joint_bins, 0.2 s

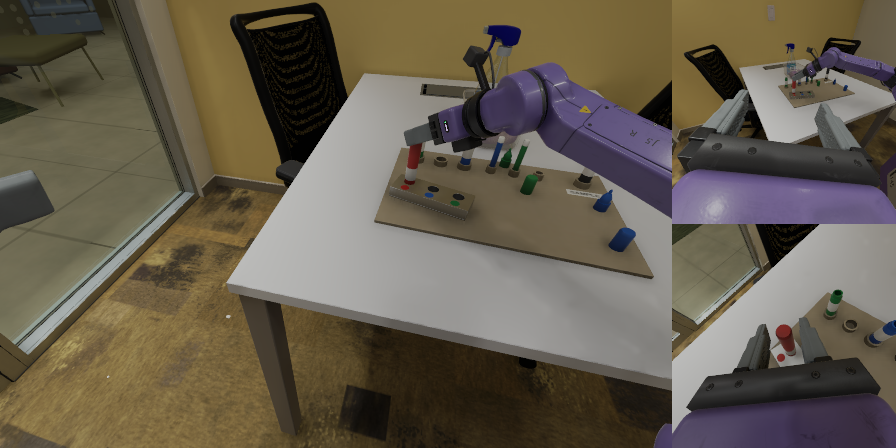R joints 138 70 60 99 81 55 0, 636 -346 862, 81 23 -55, 27 -96 0, 42. L joints 121 87 109 134 111 43 -16, 378 139 1024, 57 -82 -8, -81 -55 -20, 94. Torso joints 401. Base. Camera 132 -24 1126, 73 -22 -65, -29 -96 0

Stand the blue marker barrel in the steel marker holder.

140 141 126 136 114 143 132 114 128 128 128 128 128 128 128 255 128 128 128 128
